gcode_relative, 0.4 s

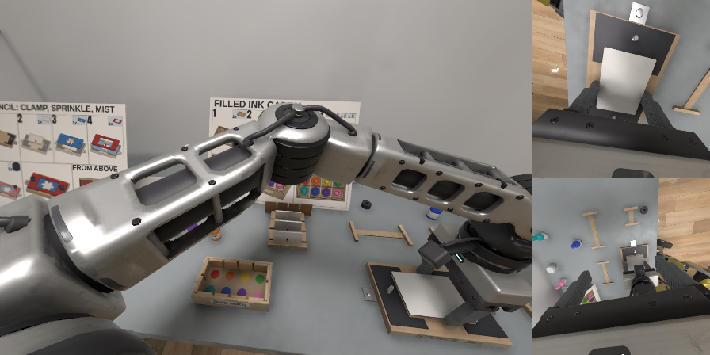R 493 -240 266, 0 0 -100, -89 -46 0, 110. L 404 -150 34, 0 0 -100, 92 39 0, 73. Base. Head 29 35. Camera 117 42 398, 72 39 -58, 48 -88 0

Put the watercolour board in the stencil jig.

T2 G91 G1 X0.5 Y-0.6 Z-6.9 A0.0 B0.0 C0.0 S62.6
